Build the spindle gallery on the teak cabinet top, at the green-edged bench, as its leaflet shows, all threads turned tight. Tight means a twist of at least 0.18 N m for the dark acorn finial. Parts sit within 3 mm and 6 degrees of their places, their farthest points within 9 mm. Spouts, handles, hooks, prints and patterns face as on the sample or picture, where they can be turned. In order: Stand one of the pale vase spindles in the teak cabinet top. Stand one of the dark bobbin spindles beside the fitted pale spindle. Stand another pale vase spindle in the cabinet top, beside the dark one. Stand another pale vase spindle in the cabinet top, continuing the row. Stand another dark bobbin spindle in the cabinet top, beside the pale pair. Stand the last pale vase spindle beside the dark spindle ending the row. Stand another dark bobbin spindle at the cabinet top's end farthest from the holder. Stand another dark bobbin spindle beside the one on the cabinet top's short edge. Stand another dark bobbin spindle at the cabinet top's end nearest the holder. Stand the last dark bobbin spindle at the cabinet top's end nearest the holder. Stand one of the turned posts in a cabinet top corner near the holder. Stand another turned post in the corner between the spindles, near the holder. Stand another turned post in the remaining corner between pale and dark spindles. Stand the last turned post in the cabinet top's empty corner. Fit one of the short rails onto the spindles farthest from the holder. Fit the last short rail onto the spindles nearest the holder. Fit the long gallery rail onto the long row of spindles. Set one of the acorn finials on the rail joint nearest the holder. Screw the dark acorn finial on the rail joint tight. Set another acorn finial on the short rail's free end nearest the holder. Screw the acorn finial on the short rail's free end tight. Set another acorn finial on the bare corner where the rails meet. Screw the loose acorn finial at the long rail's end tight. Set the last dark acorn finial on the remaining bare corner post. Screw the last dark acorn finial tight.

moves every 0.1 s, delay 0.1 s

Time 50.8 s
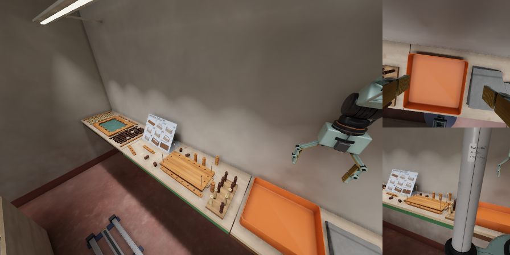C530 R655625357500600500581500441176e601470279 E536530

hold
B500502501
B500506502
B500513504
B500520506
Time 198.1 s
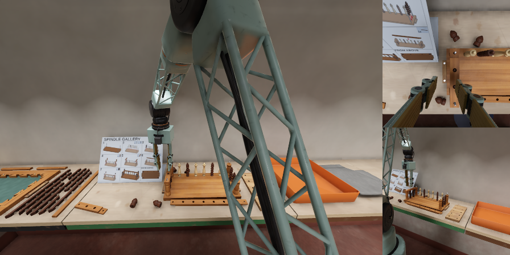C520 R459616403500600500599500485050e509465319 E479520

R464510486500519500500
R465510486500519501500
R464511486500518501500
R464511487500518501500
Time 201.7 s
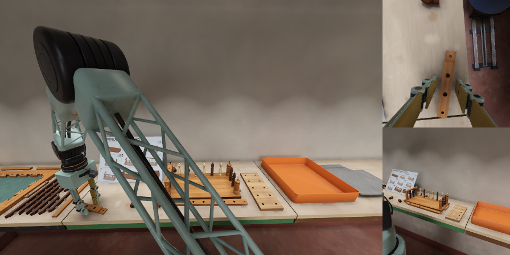C520 R369651369500600500480500402050e449495318 E479520

hold
R500500500500500500460
R500500500500500500460
R500500500500500500460
hold
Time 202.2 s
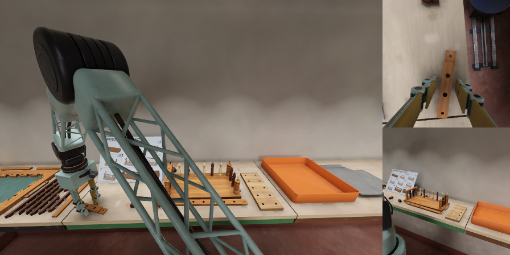C520 R369651369500600500480500402050e449495318 E479520

R500500500500500500460
hold
R500499500
R500492500500499500500
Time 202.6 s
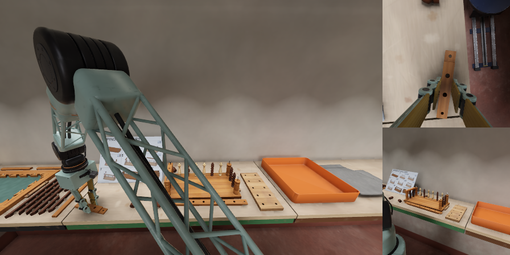C520 R369651369500600500480500402027e449495318 E479520

R501481500500497500500
R505467501500494500500
R511457503499490500500
R521453505499488500500
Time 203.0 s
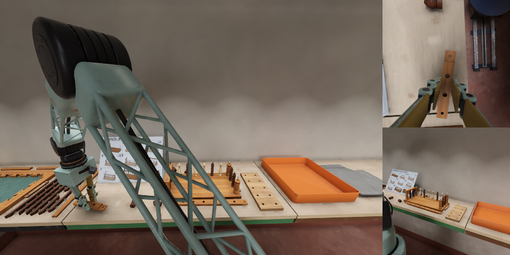C520 R370644369499600501484500401027e452491316 E479520

R530456506499487499500
R539464508500487499500
R546471509500487498500
R550478511500487498500
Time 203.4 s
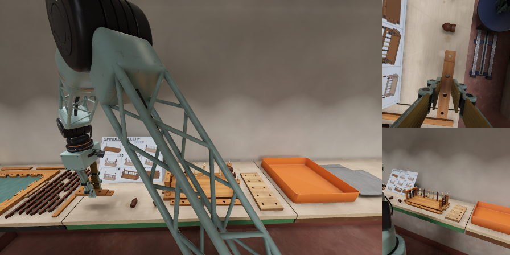C520 R382625372498600500503500400027e466480313 E479520

R553483511499487498500
R555489512499487498500
R555492512500487498500
R555495511500487498500
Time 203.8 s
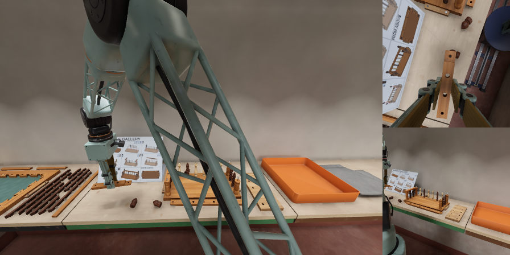C520 R404618376498600500522500403027e481471311 E479520

R556497511500487498500
R555498512500487498500
R556498512500487497500
R556498511501487497500
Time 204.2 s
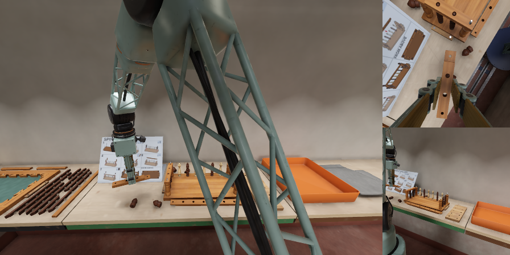C520 R427616381498600499541501409027e495465310 E479520

R555499512501487498500
R555498512500487498500
R556498512500487498500
R556498511500487498500
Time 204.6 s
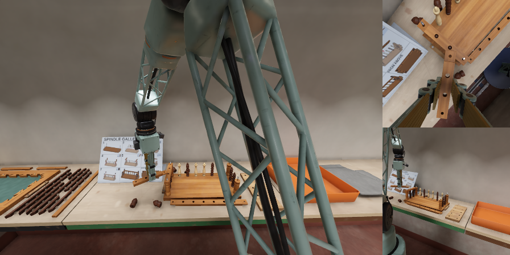C520 R450615386498600500558501419027e507461308 E479520

R556498511501487498500
R556498512501487497500
R555498512500487497500
R556499512500487497500
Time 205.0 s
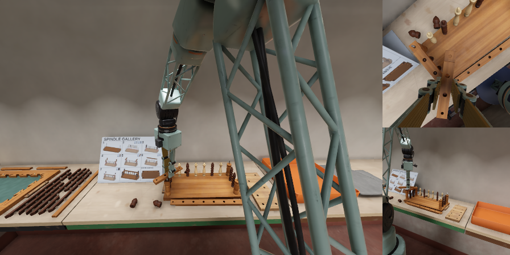C520 R473614391497600500573502431027e519458307 E479520

R556498512500487497500
R556497511501487498500
R555498512501487498500
R556499512501487497500
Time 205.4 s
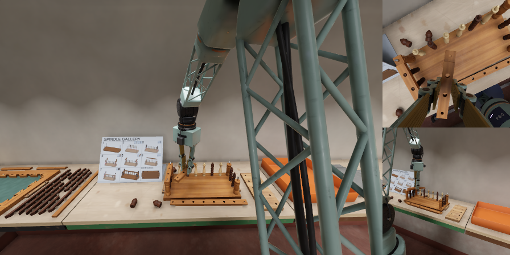C520 R497612395498600499585502447027e528456307 E479520

R556499512500487497500
R556498511500487497500
R555498512501487498500
R555498512501487497500
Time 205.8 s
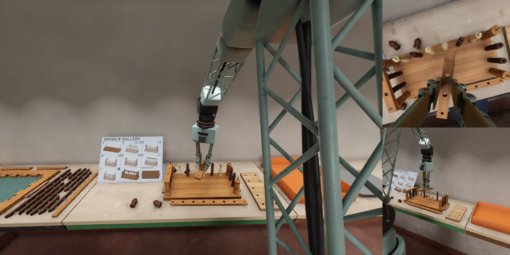C520 R520612400498600499594502465027e537456307 E479520

R556499512500487497500
R556499512500487497500
R556499512500487498500
R554501511501487498500
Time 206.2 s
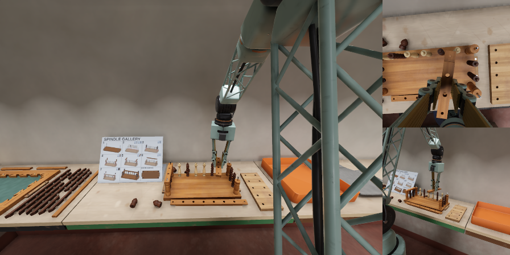C520 R543611405498600499599502484027e545457310 E479520

R549505510501488497500
R534510508501491497500
R519513505500494497500
R508511502
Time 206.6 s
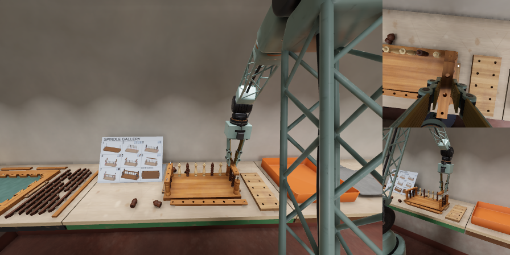C520 R562612409498600500600502501027e552458314 E479520

hold
hold
hold
hold
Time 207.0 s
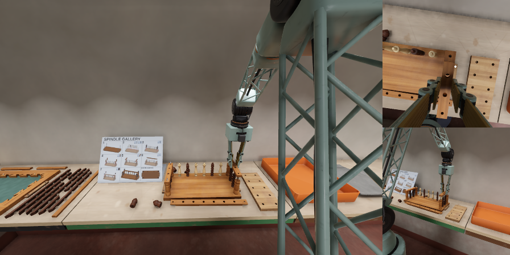C520 R564615409500600500600500503027e553459316 E479520

hold
R501500501
hold
hold
hold
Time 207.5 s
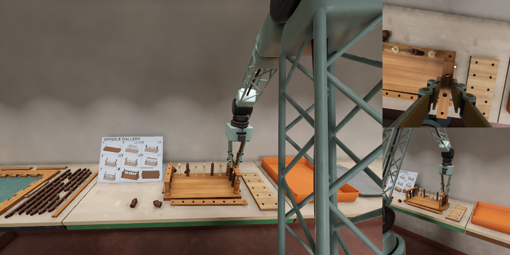C520 R565615410500600499600500503027e553459316 E479520

R500504500
R500508499
R501509500
R501507500
R500505500
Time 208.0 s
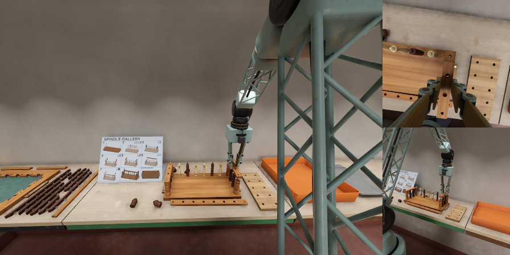C520 R565617409500600499600500503027e553460318 E479520

hold
hold
hold
R500504500
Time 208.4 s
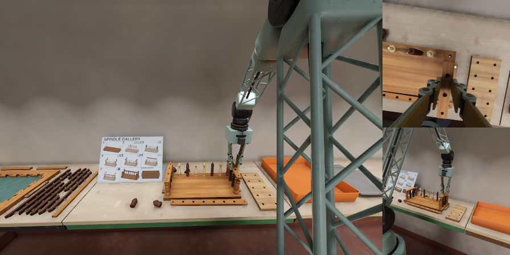C520 R565619409500600500600500503027e553460318 E479520

R500508500
R500510500
R500511500
R501515499
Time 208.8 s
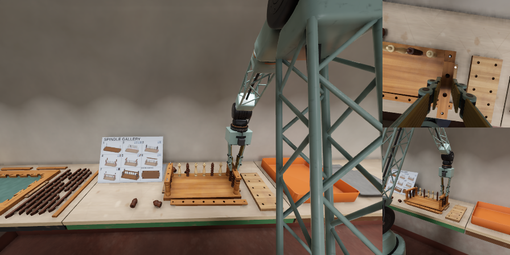C520 R565620410500600500600500503027e553461320 E479520

R502517498499500500500
hold
hold
hold
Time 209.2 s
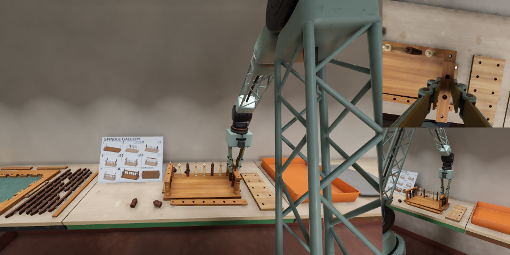C520 R565623409499600499600501503026e554461321 E479520

R500503499
R499500500
R499501500
R499504500
R500508500
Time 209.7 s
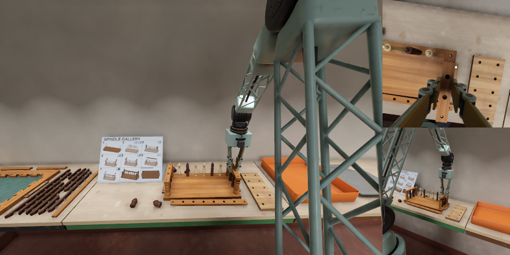C520 R565623409500600499600500503026e553461322 E479520

R500509500
R501510499
R501511499
R501508498
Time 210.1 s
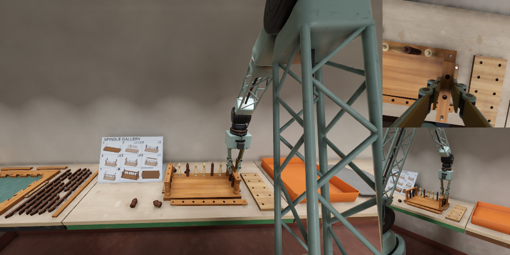C520 R565626409500600499600500503026e554462323 E479520

R501505499
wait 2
R500503499
R500502500500500500516
R500501500
hold
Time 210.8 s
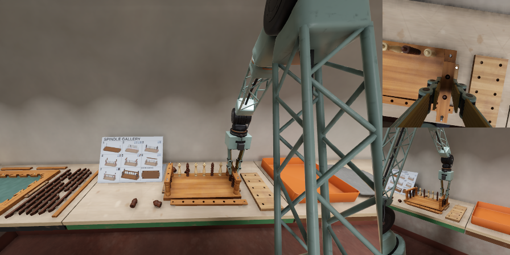C520 R565627409500600499600500503026e554462323 E479520

hold
R500499500
R500492500
R499484499500500500540
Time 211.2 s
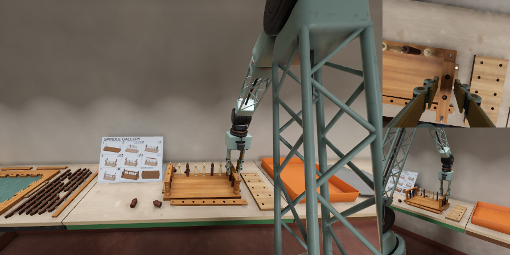C520 R565627409500600499600500503042e554462323 E479520

R491476493500500500540
R482474487501500500540
R471481478502500500531
R462493471503501500500
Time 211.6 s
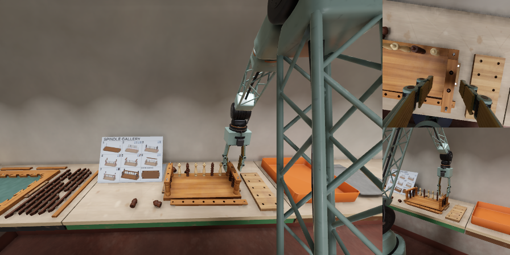C520 R561618406500600500600500503080e551459315 E479520

R457501468503501500500
R457502467502500501500
R458506468502500502500
R459512469502500502500
